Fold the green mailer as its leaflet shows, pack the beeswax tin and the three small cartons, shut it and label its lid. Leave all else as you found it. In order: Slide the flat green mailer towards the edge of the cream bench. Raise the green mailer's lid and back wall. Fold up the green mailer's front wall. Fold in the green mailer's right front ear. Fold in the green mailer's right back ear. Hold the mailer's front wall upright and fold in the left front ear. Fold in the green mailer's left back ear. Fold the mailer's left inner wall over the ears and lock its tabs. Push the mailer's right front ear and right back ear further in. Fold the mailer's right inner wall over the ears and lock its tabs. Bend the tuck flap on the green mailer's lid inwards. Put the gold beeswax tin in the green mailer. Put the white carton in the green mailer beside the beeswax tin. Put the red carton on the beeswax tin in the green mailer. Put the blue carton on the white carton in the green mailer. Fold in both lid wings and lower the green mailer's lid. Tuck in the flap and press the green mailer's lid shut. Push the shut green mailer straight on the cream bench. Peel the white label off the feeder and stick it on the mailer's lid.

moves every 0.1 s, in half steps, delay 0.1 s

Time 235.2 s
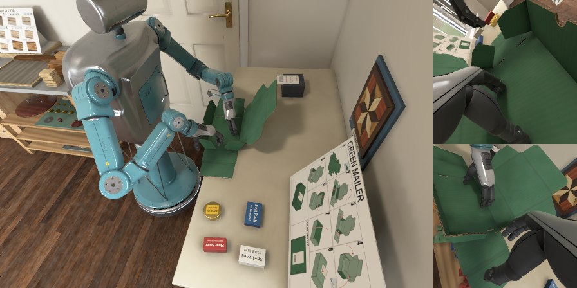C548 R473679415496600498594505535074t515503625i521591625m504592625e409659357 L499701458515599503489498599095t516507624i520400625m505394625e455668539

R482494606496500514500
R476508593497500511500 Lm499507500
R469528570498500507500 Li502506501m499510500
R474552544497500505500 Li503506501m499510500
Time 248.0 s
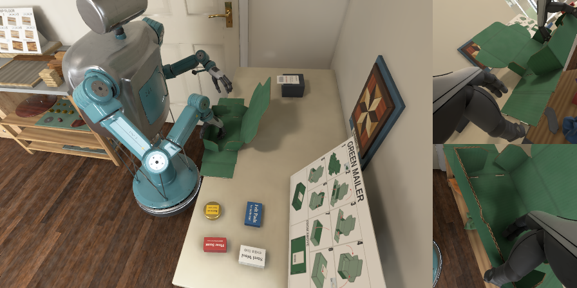C548 R473698439468594491591533524071t515503624i521588625m504590625e424668382 L488694522532586461443550565068t515495624i521413625m504411625e391673551

R488522502500518492500i500504500 L446564550462510466500t500495500i500503500e475492495
R488522502500516492500 L445580533463502467500t500501500i500498500e491500492
R490522501501516491500 L452594515467498473500t500501500m500501500e510508493
R490522501501518491500 L476598491478496482500e538520486
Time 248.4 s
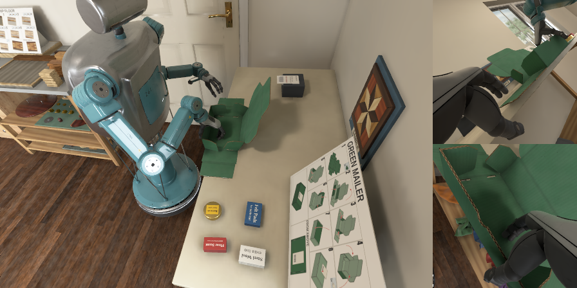C548 R472699440478597496596523513070t515504624i521586625m504591625e419670382 L477708531548562438461578549063t515492624i521415625m504413625e388673550

R490522501500516494500 L507588469488498489500
R494520500499510498500 L533552450
L545510449502502501500e524510490
L534462473509502501500e486490521
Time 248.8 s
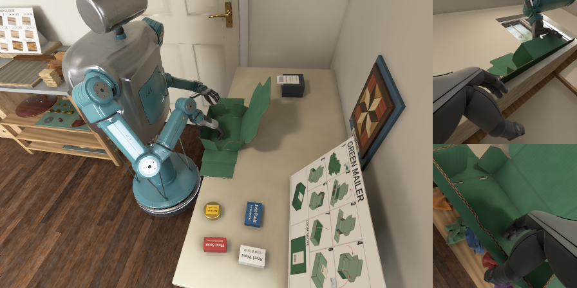C548 R472700441485599500599515505069t515504624i521586625m504591624e416672382 L480722523553553434467585541065t515493624i521413625m504413625e398677545

L518428499515504502500
L519414500519506500500
L529414491520506498500
L534418481520508496500
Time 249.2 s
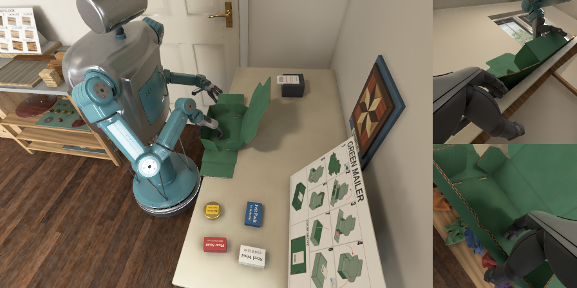C548 R472700441485599499599515505069t515504624i521586625m504591624e416672382 L485707522551560438468580552064t515493624i521413625m504414625e392673553

L536424474519508494500
L538430467520510492500
L539436463519510488500e537490539
Re501498496 L537444457518512484500
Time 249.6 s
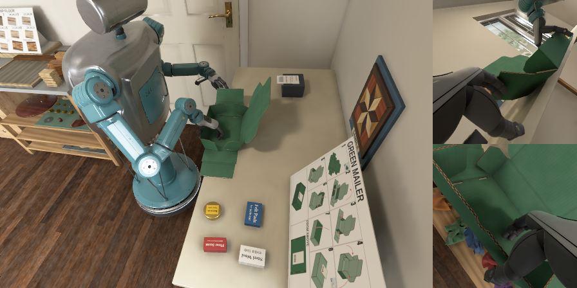C548 R472700441485599499599515505069t515504624i521586625m504591624e416672382 L492692516550567445476572565064t515493624i521414625m504414625e397670561

L536452453518514482500
L532458448515514481500
L531464444513514481500
L527470439513512481500
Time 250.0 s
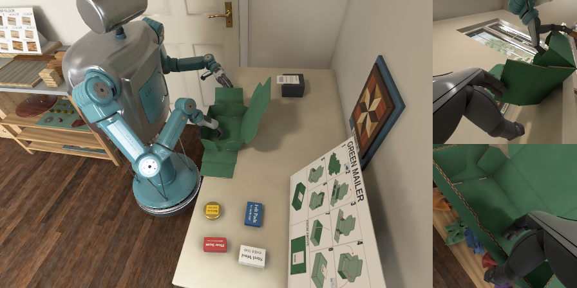C548 R472700441485599499599515505070t515504624i521586625m504591624e416671381 L500682506554566448492566575064t515493624i521414625m504414625e408670564

L522474437511512480500
L516484435509510483500
L509492433510506484500i500499501
L502502430510502484500
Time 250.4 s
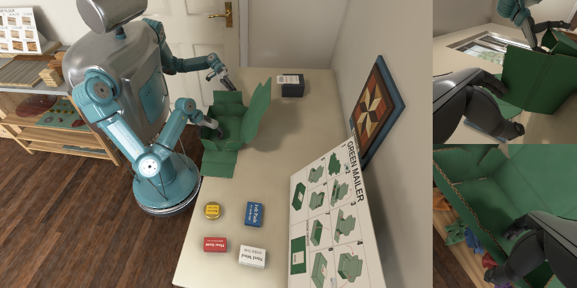C548 R472700441485599499599515505069t515504624i521586625m504591624e416671381 L504677492558563449507559580064t515493624i521414625m504414625e416672561

L499514434508500485500
L496526440509498487500
L494538447510496491500t500498500i500500499m500502500
L494544460508494493500t500497500i500498499m500501500
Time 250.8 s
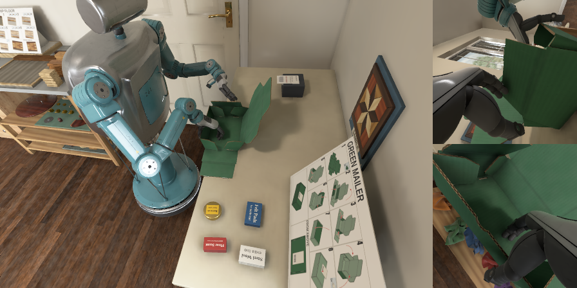C548 R472700441485599499599515505070t515504624i521586625m504591624e416671381 L503680479565560453512553584064t515493624i521415626m504414625e416675554

L494544473505494496500t500491500i500502500m500503500
L498530486t501486499i501506500m500505500
Lt500501500i502501500m500501500
Li502501500m500499500
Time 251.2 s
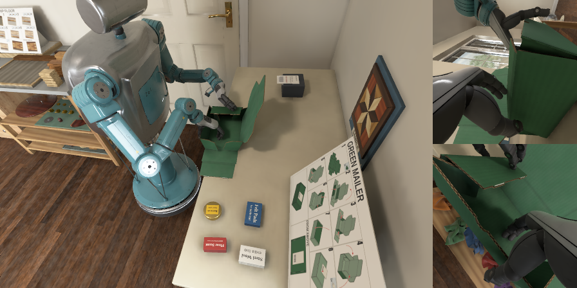C548 R472700441485599499599515505070t515504624i521586625m504591624e416671381 L502686474568559456511551586052t516483624i520415625m504417625e413677551

Li502501500
Li502502500
hold
L502506508i503503500
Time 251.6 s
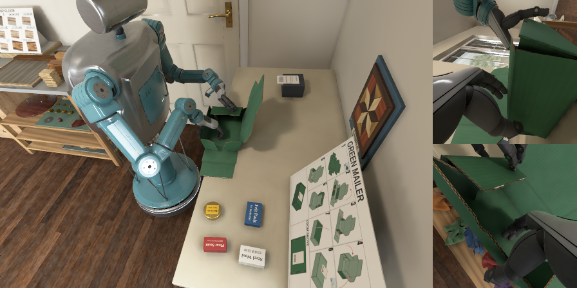C548 R472700441486599499599514505070t515504624i521586625m504591624e416671381 L502686474568559457511551586061t515491624i520414625m504416625e413677551

L504506513
L505506515
R495512497 L505506515i502506501
R493490496 Li502508501
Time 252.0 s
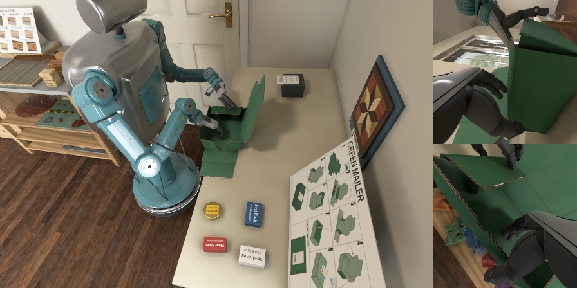C548 R472699441485599499599515505071t515504624i521586625m504592625e416671381 L503686477568559456511551585062t515491624i522411625m504416625e413676553

R490464495499496509500 Li501509501
R497430490500484508500t500498500m500500501 Li501510500
R504410484499474509500m500501500 Li500511500
R509404481499468509500e568448477 Li500511500
